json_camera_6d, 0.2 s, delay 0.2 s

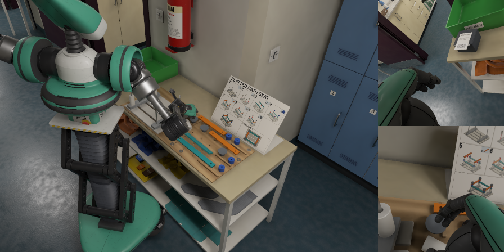R -11 -68 1820, -16 42 89, 92 -26 29, 42, tips 15 18 125, 24 75 126, 7 75 125, -10 41 66, -22 39 59. L -768 -309 1719, -1 77 64, -17 63 -76, 96, tips 15 12 123, 21 -106 124, 4 -106 125, -13 -107 122, -28 -104 102. Base. Camera 1220, 2 -76 -65
{"right": {"position": [-0.011, -0.068, 1.820], "rotation": [-0.354, -0.871, 0.341, 0.921, -0.261, 0.290], "gripper": 0.042, "thumb": [0.015, 0.018, 0.125], "index": [0.024, 0.075, 0.126], "middle": [0.007, 0.075, 0.125], "ring": [-0.010, 0.041, 0.066], "little": [-0.022, 0.039, 0.059]}, "left": {"position": [-0.768, -0.309, 1.719], "rotation": [0.985, 0.120, -0.123, -0.171, 0.632, -0.756], "gripper": 0.096, "thumb": [0.015, 0.012, 0.123], "index": [0.021, -0.106, 0.124], "middle": [0.004, -0.106, 0.125], "ring": [-0.013, -0.107, 0.122], "little": [-0.028, -0.104, 0.102]}, "base": [0.000, 0.000, 0.000]}

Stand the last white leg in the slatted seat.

{"right": {"position": [0.002, -0.036, 1.808], "rotation": [-0.240, -0.941, 0.240, 0.954, -0.182, 0.240], "gripper": 0.043, "thumb": [0.015, 0.018, 0.125], "index": [0.024, 0.075, 0.126], "middle": [0.007, 0.075, 0.125], "ring": [-0.010, 0.041, 0.065], "little": [-0.021, 0.039, 0.059]}, "left": {"position": [-0.768, -0.309, 1.719], "rotation": [0.985, 0.121, -0.122, -0.171, 0.632, -0.756], "gripper": 0.096, "thumb": [0.015, 0.012, 0.123], "index": [0.021, -0.106, 0.124], "middle": [0.004, -0.106, 0.125], "ring": [-0.013, -0.107, 0.122], "little": [-0.028, -0.104, 0.102]}, "base": [0.000, 0.000, 0.000]}
